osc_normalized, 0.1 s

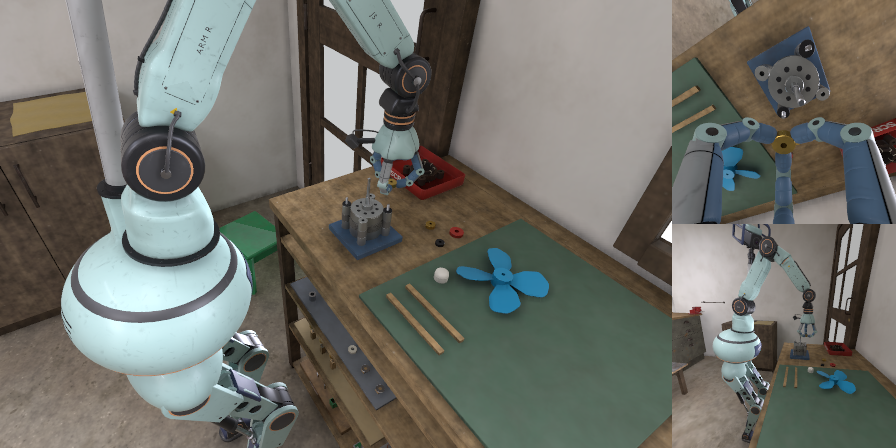R 405 -67 153, 0 1 -100, 84 54 0, 18, tips 0 -17 131, 15 8 131, -15 8 131. Base. Camera -101 -642 666, 42 65 -63, 85 -53 1

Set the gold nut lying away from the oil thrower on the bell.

[-0.001, -0.004, -0.061, 0.000, 0.000, 0.000, 0.95, 0.000, 0.000, 0.000, 0.000, 0.000, 0.000, 0.000, 0.000, 0.000, 0.000, 0.000, 0.000]
